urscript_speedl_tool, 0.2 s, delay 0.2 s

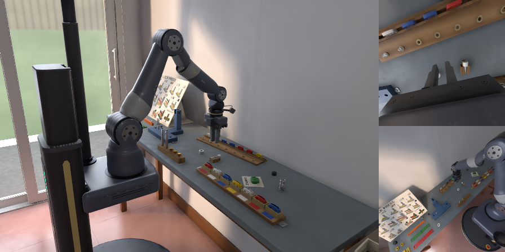R 129 499 1270, 0 100 -1, 61 -1 -79, 19. Base. Camera 570, 1 32 95, 100 -2 0

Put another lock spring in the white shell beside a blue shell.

speedl(in_tool([0.123, -0.183, 0.026, 0.01, -0.01, -0.07]), a=5)
rq_move(210)
set_base([0.000, 0.000, 0.00])
